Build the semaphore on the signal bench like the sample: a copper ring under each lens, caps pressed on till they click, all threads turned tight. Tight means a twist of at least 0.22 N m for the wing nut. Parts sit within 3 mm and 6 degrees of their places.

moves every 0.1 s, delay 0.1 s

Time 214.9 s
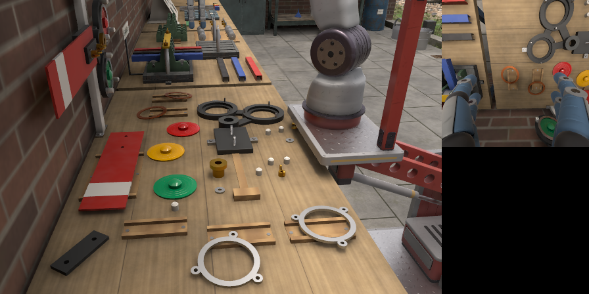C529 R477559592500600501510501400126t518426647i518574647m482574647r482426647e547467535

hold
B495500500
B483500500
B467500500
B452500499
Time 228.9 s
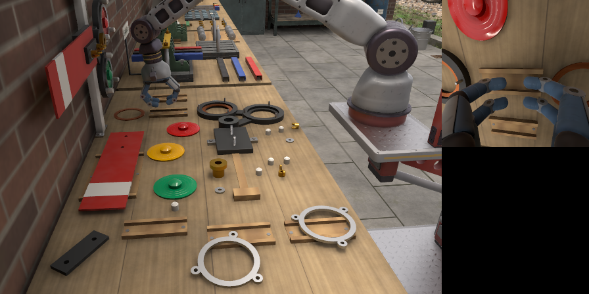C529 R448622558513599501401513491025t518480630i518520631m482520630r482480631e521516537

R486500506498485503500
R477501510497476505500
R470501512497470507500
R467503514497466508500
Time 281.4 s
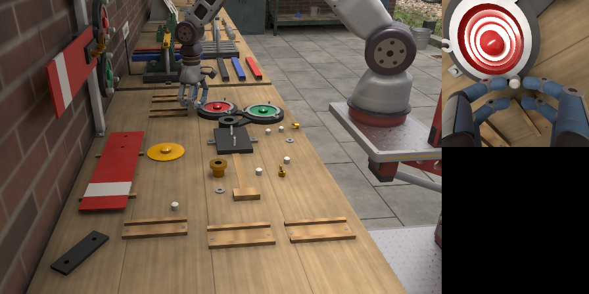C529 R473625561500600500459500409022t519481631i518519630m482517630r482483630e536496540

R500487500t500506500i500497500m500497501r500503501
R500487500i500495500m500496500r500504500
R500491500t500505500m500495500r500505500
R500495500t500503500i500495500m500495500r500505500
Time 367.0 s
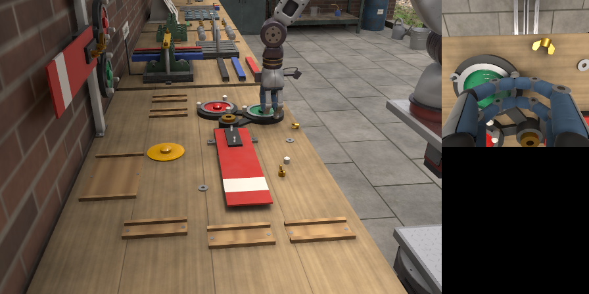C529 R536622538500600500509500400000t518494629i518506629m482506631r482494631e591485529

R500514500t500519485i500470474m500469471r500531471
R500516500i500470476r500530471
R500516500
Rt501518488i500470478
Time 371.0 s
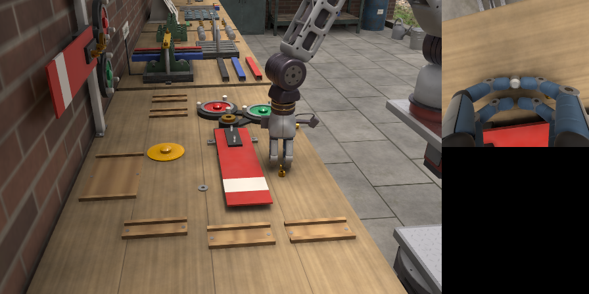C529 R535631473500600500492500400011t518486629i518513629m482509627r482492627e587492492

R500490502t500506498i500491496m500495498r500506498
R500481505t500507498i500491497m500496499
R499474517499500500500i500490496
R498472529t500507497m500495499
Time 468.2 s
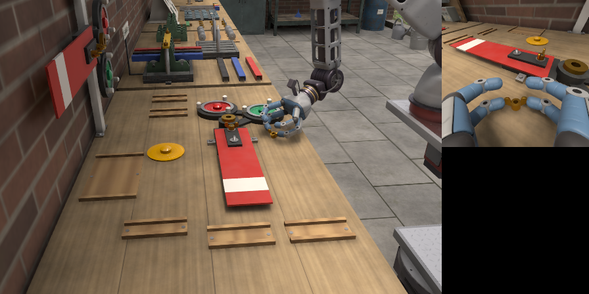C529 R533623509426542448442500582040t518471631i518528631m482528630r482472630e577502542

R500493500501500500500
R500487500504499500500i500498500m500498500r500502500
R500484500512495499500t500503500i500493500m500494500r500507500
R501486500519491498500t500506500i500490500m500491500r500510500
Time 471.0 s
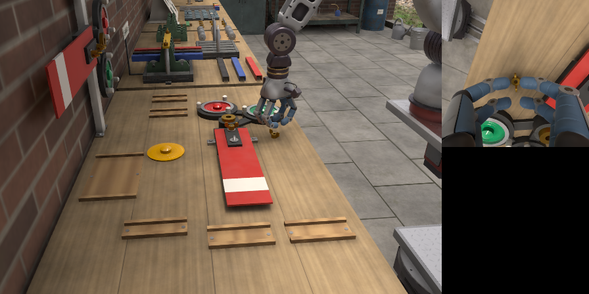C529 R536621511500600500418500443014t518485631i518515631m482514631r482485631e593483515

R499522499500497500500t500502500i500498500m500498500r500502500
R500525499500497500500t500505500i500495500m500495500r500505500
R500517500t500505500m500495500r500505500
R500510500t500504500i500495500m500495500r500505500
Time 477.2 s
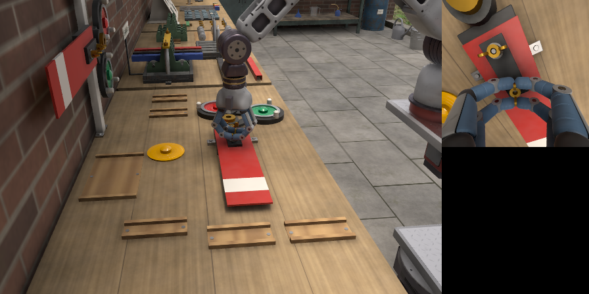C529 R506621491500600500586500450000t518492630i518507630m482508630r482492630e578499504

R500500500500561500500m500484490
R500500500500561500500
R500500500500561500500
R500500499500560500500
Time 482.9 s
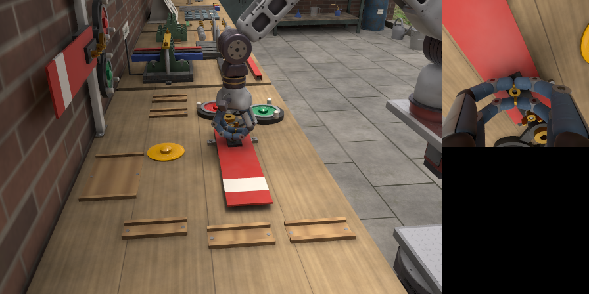C529 R505621491500600500416500555000t518491629i518506629m482508630r482492630e578499504

R500500499501563500500
R500500499500563500500
R500500499500564500500
R499500499500564500500
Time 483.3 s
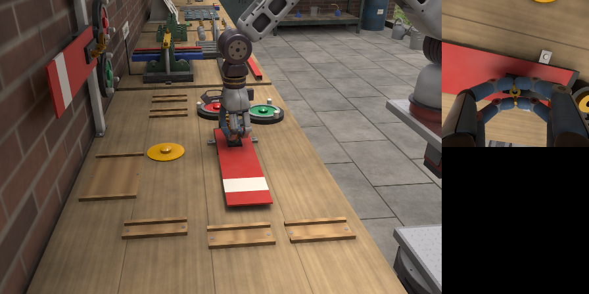C529 R506621492499600500489500599000t518491629i518507629m482508630r482492630e578499504

R499500499501563500500
R499500499500563500500
R499500499500563500500
R499500499500559500500t500506496i500489494m500488493r500511494
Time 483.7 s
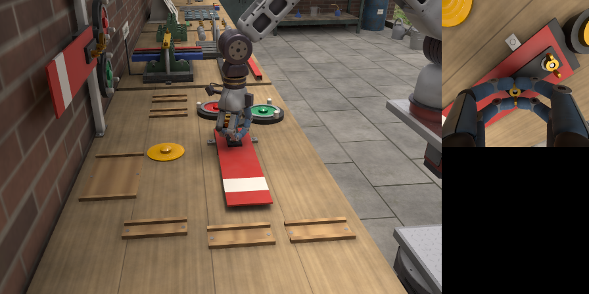C529 R506621491499600500570501572000t518492629i518507629m482508630r482492630e578498504

R499498499500539499500t500502499i500496498m500496498r500504498
R499496499500515500500t500499500i500500501m500500501r500499500
R499491500500497500500i500501500m500501500
R499486500500485500500t500499499
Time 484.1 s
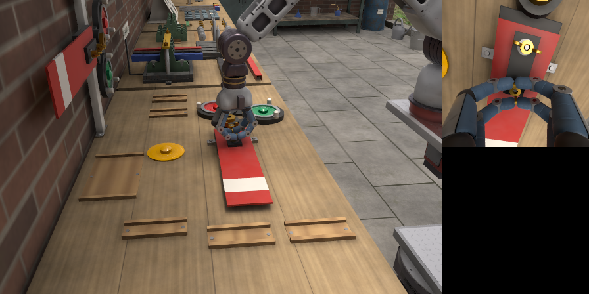C529 R506620491500600500594500534001t518490630i518508631m482509631r482492630e578498504

R499488500500466500500i500500499m500501499r500499500
R500494500500449500500t500497500i500502499m500503499r500497500
R500499500500439500500t500496501i500506500m500505500r500495500
R500499500499437500500t500496501r500495500
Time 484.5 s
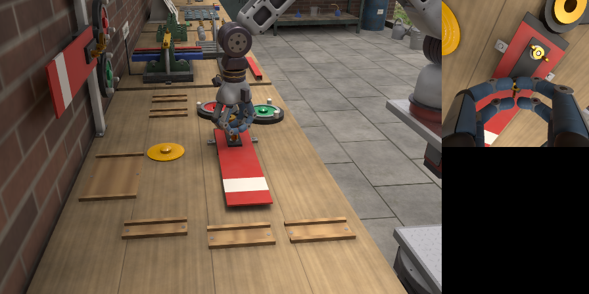C529 R505616491500600500564500577005t518488629i518510630m482511630r482490630e580496504

R500500500499436500500m500503501
R500500500500436500500
R500500500500436500500
R500500500500436500500m500501500
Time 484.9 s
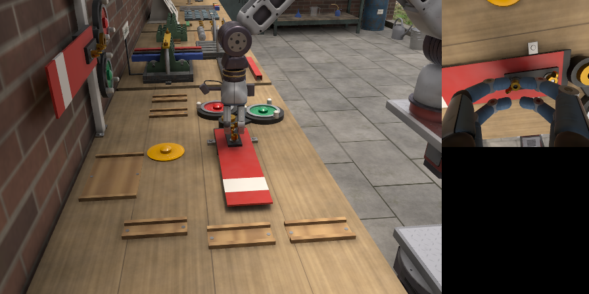C529 R505616491500600500480500598013t518485630i518514630m482514631r482485630e580496504

R500500500500436500500
R500500500500436500500
R500500500499436500500
R500500500499436500500
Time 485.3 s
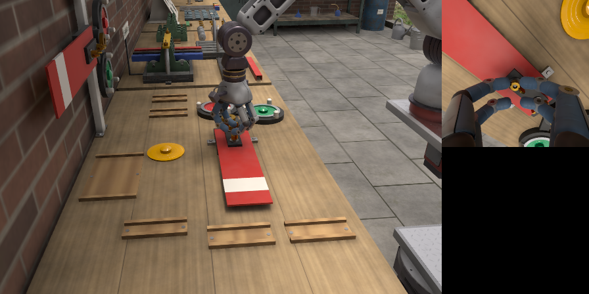C529 R505616491500600500411499546013t518485630i518515630m482515631r482485630e580496504

R500500500500436500500
R500501500500441500500t500502500i500499500m500498500r500501500
R500508500500462500500t500505500i500495500m500495500r500504500
R500514500500486500500m500495500
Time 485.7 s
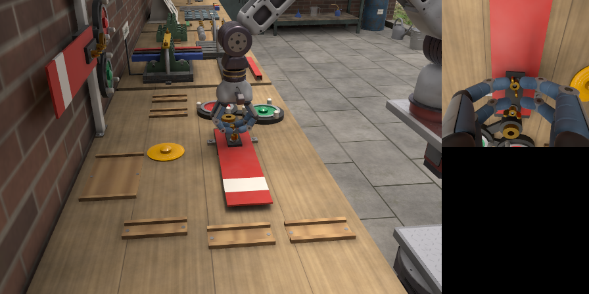C529 R505616491500600500407499464012t518486630i518514630m482514631r482486630e579497504

R500513500500503500500t500504500i500495500m500495500r500504500
R500507500500514500500t500503500i500495500m500495500r500504500
R500503500500533500500t500498500i500495500m500495500r500504500
R500502500500551500500i500495500m500499500r500504500
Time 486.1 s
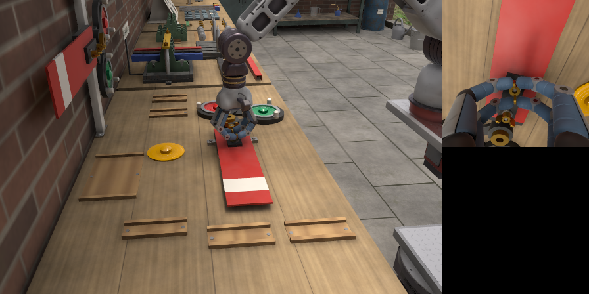C529 R505620491500600500404500472001t518490630i518508631m482508631r482490630e578499504

R500501500500561500500t500503498i500496497m500495496r500504497
R501501500500564499500t500509496i500492494m500489493r500509494
R501501500501565499500t500512493i500488491m500483489r500513491
R500501500501564500500t500510494i500487491m500484490
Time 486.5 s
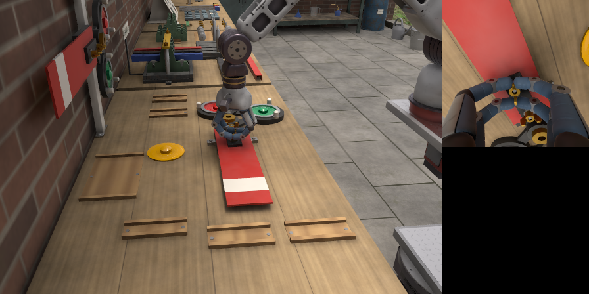C529 R505621491500600499415500552000t518491630i518506630m482508630r482492629e578499504

R500501499501564500500
R500501499500564500500r500514491
R500501499500564500500
R500501499501564500500
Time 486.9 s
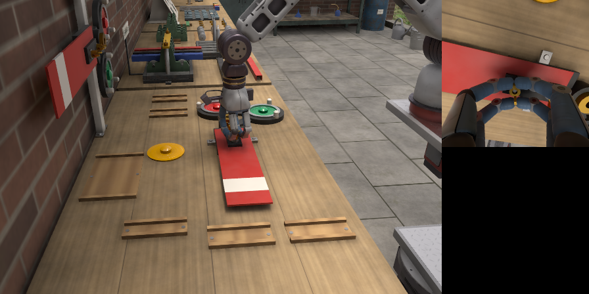C529 R506621492500600500488500599000t518491629i518506630m482507630r482492629e578499504

R499501499501564500500
R499501499500564500500
R499501499500564500500
R499500499500560500500t500506496i500489493m500488493r500510494
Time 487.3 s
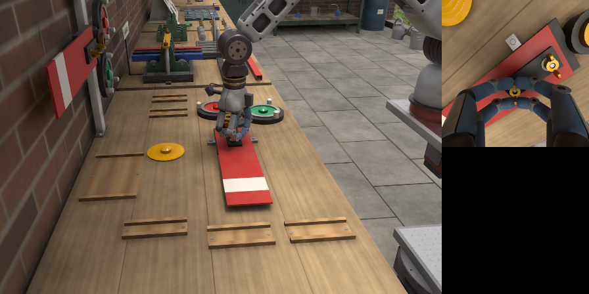C529 R506621492500600500570500572000t518491629i518507630m482507630r482492629e578499504

R499499499500539500500t500502499i500496498m500496498r500504498
R499496499500515500500t500499500i500500501m500500501r500500501
R499491499500497500500i500501500m500501500r500499500
R499486500500486500500t500499499
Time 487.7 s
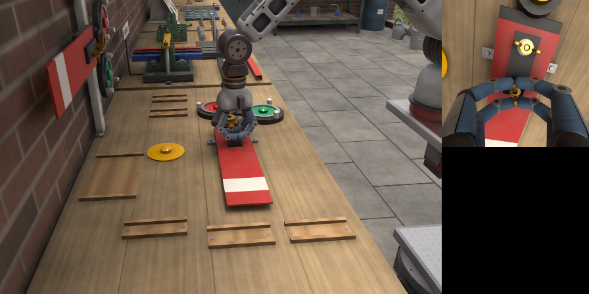C529 R506620491500600500594500534001t518490630i518508631m482509632r482492630e578498504

R499488500500466500500i500500499m500500499r500499499
R499494500500448500500t500497500i500502499m500503500r500497500
R500499500500438500500t500496501i500506500m500506500r500495501
R500499500500437500500
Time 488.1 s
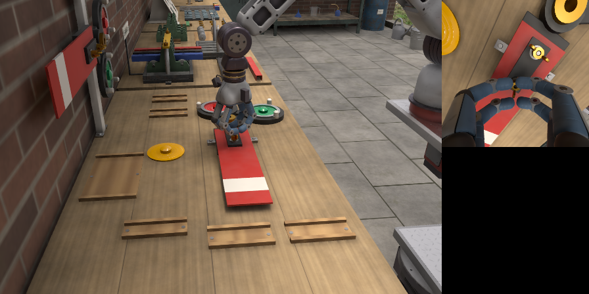C529 R505616491500600500563500577005t518488629i518509630m482510631r482489630e579497504

R500500500499437500500t500498501r500497500
R500500500499436500500i500502500r500498500
R500500500500436500500
R500500500500436500500
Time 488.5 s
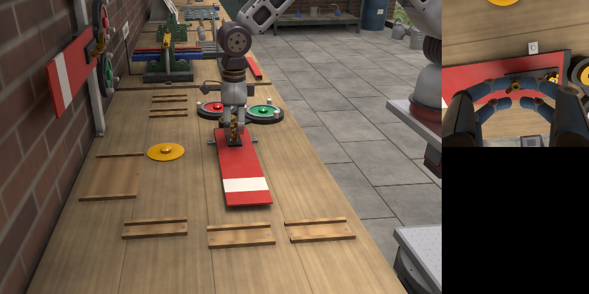C529 R505616491500600500480500598013t518485630i518514630m482515631r482486630e579497504

R500500500500436500500
R500500501499436500500
R500500500499436500500
R500500500500437500500
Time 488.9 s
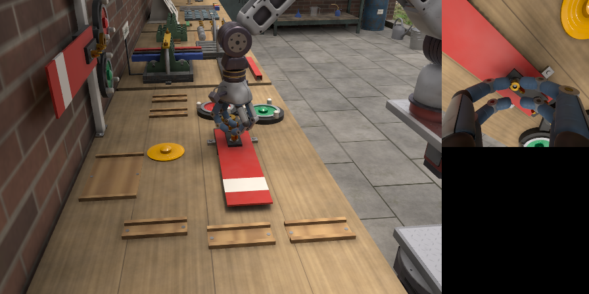C529 R505616491500600500411500546013t518485630i518515630m482515631r482485630e579497505

R500500500500436500500
R500500500500440500500
R500500500500461500500
R500500500500484500500
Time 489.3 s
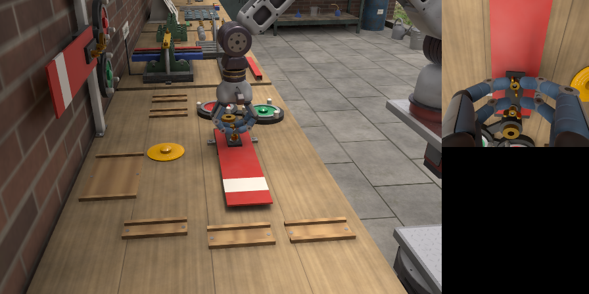C529 R505616491499600500408500461013t518485630i518515630m482515631r482485630e580497504

R500500500
hold
R500502500t500502500i500499500m500498500r500501500
R500508500500503500500t500506500i500495500m500495500r500505500
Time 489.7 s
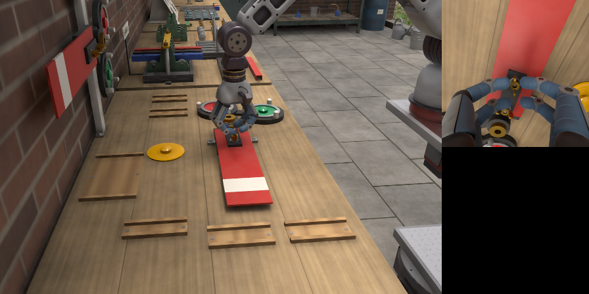C529 R505616491500600500409500458013t518486630i518515630m482514631r482485630e579497504

R500513500500507500500t500505500m500495500
R500513500500510500500t500504500i500495500m500495500r500505500
R500508500500515500500t500499500i500495500m500495500r500505500
R500503500500532500500i500495500m500495500r500505500
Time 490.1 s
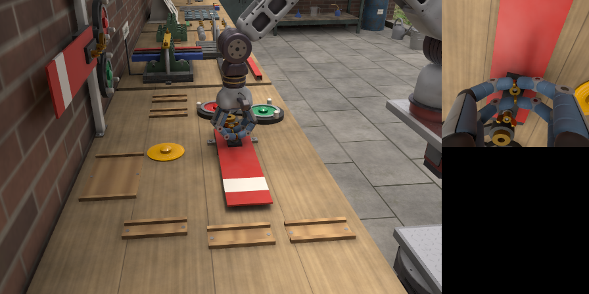C529 R505621491500600500404500471003t518490631i518509631m482509631r482491631e578499504

R500501500500550500500i500498500m500499500r500501500
R500501500500560500500t500504498i500496497m500494496r500505497
R500502500500563500500t500509495i500490493m500488492r500511493
R500501500500563500500t500511493i500487490m500484489r500515490
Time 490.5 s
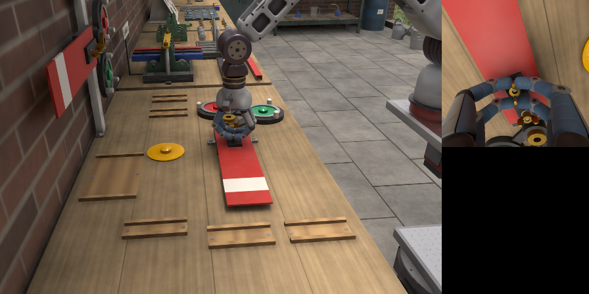C529 R505621491500600500411500545000t518490630i518506630m482508630r482492630e578499504

R500500500501563500500i500487491r500515490
R500500499501563500500
R500500499500563500500t500509495
R499500499500563500500
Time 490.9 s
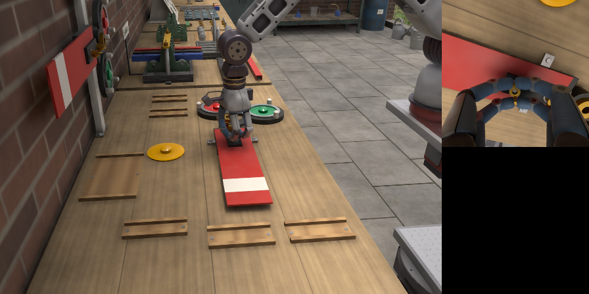C529 R506621492500600500478500598000t518491629i518506629m482507630r482492630e578499504

R499500499500564500500
R499500499500564500500
R499500499500563500500
R499500500500563500500
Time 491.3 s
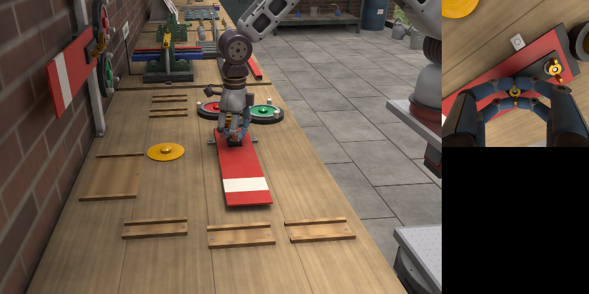C529 R506621491500600500562500579000t518491630i518507630m482508630r482492630e578499504

R499500500500559500500t500506496i500489494m500488493r500512493
R498498500500539500500t500502499i500496498m500496498r500504498
R498496499t500499500i500500501m500500501r500500501
R499490500500497500500i500501500m500501500r500499500
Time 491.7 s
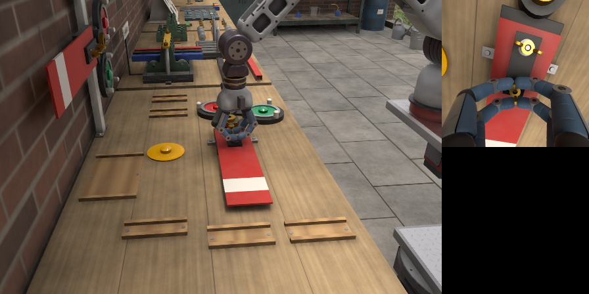C529 R506621491500600500594500534001t518491630i518507631m482509631r482492631e578499504

R499486500500485500500t500499499
R499487500500466500500i500500498m500500498r500499499
R499494500500448500500t500497500i500502499m500503499r500497500
R500499500500439500500t500495501i500506500m500506500r500494500
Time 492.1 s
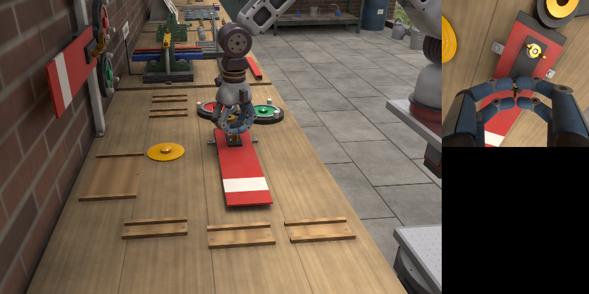C529 R505616491499600500563500577005t518488629i518509630m482511630r482490630e579497504

R500500500500437500500t500496501
R501500500500436499500i500504501
R500500500500436499500
R500500500499436500500
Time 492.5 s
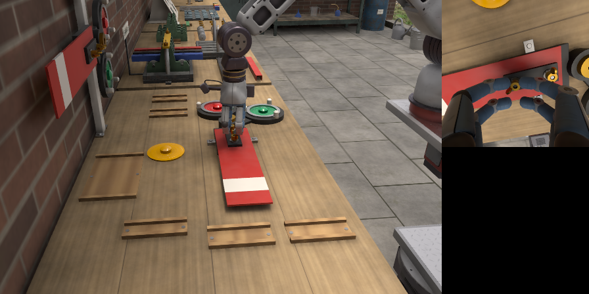C529 R505616491500600500491500600013t518485630i518514630m482515631r482486630e579497504

R500500500499436500500i500501500
R500500500499436500500
R500501500500436500500
R500500500500436500500
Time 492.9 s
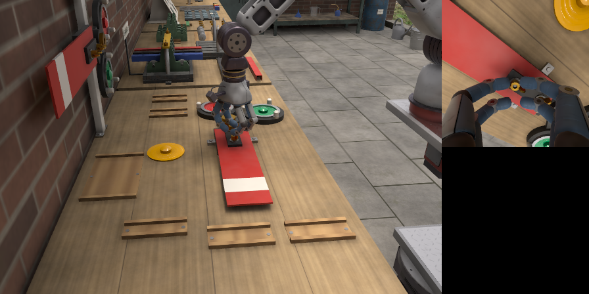C529 R505616491500600500417500555014t518485630i518515631m482515631r482485630e579497504

R500500500500436500500
R500500500499437500500
R500501500499441500500t500502500i500498500m500498500r500501500
R500507500500462500500t500505500i500495500m500495500r500505500
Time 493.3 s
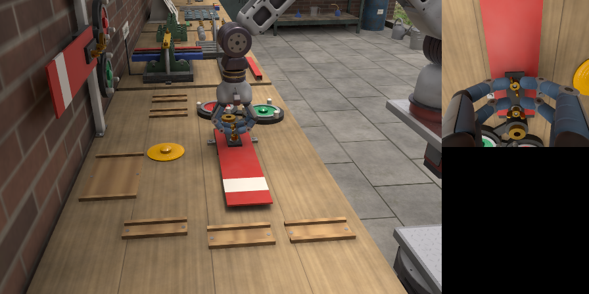C529 R505616491500600500404500472013t518486630i518515630m482515631r482486630e579497505

R500513500500486500500
R500513500500503500500t500504500i500495500m500495500r500505500
R500508500500513500500t500503500i500495500m500495500r500505500
R500503500500532500500t500498500i500495500m500495500r500499500
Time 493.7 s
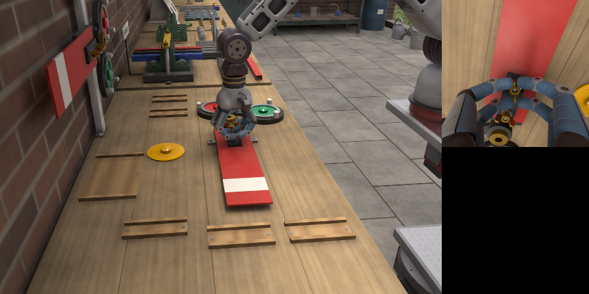C529 R505621491500600500406500467002t518490630i518509631m482509631r482491631e578499504

R500502500500551500500t500499500i500499500m500499500r500501500
R500501500500562500500t500504497i500495496m500494496r500506496
R500501500501564500500t500509495i500490493m500489492r500513492
R500501500501564500500t500511494i500487491m500485490r500516490
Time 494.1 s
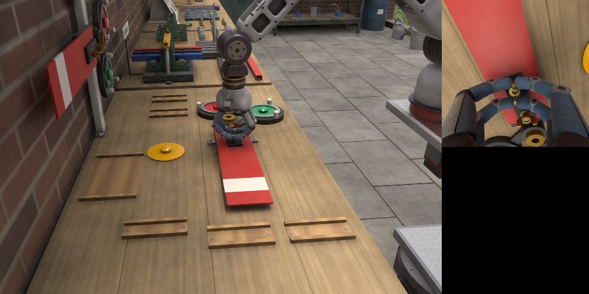C529 R505621492500600500410500543000t518491629i518506629m482507630r482492630e577499504

R500500499500564500500r500515491
R500500499500564500500
R499500499500564500500
R499500500500564500500m500485490
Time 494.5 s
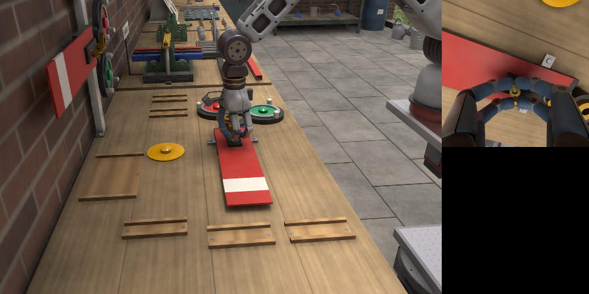C529 R506621492500600500476500597000t518491630i518507630m482508630r482492630e578499504

R499500500500564500500
R499500499501564500500
R499500499501564500500
R499500499500564500500
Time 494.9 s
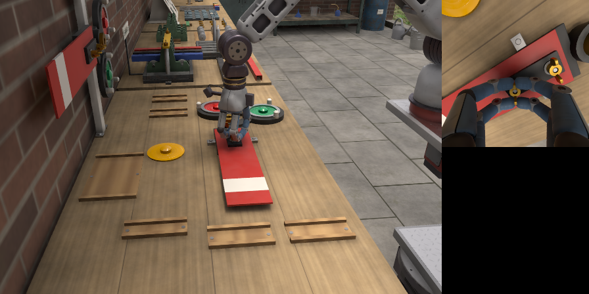C529 R506621491500600500561500579000t518492630i518507630m482508630r482492630e578499504

R499500500500560500500t500506496i500489494m500488493r500511493
R499498500500539500500t500502499i500496498m500496498r500504498
R498496500t500499500i500500501m500500501r500500501
R499490500500497500500i500501500m500501500r500499500
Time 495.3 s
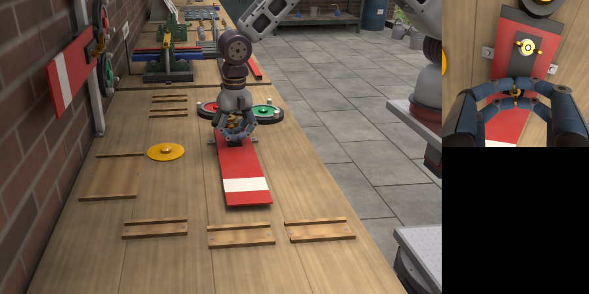C529 R506621491500600500594500534001t518491630i518507630m482509631r482492630e578499504

R499486500500486500500t500499499i500501499
R499488500500466500500m500500498r500499499
R499494500500448500500t500497500i500503499m500504499r500496499
R500498500500439500500t500495501i500506500m500506500r500494500
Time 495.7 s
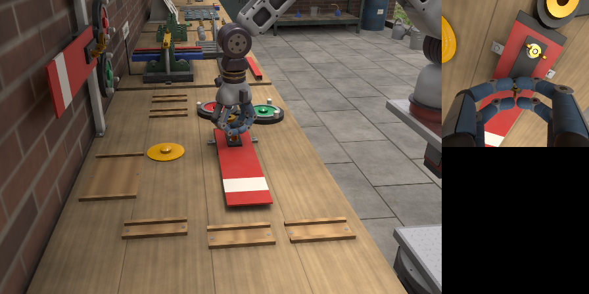C529 R505617491500600500571500570004t518489629i518509630m482510630r482490630e579497504

R500499500499437500500i500506501
R500501500499436500500r500497501
R500501500500436500500
R501500500500436500500t501500500
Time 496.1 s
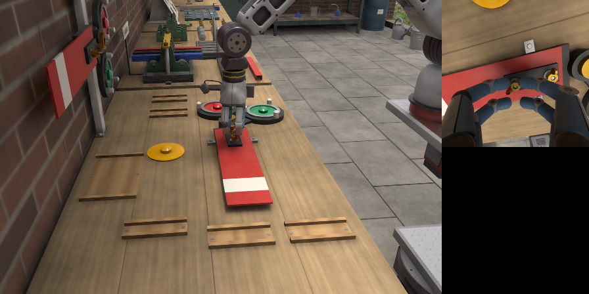C529 R505617491500600500491500600013t518485630i518514630m482515630r482486630e579497504

R500500500500436500500
R500500500499436500500
R500500500500436500500
R500500500500436500500
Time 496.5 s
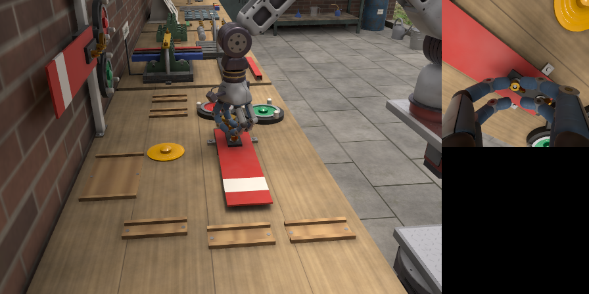C529 R505617491500600500417500555013t519485630i518515630m482515630r482486630e579497504

R500500500500436500500
R500500500499437499500
R500500500500441500500
R500500500500461500500
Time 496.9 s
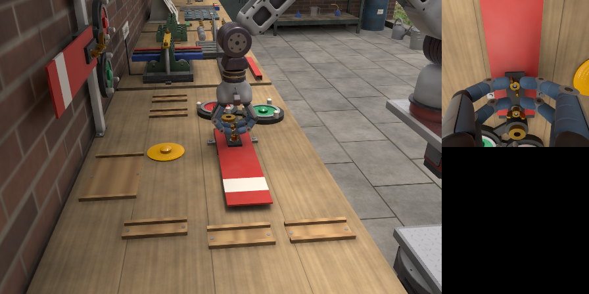C529 R505617491500600500404500472013t519485630i518515630m482515630r482486630e579497504

R500500500500483500500
hold
hold
R500507500500504500500t500502500i500498500m500499500r500502500
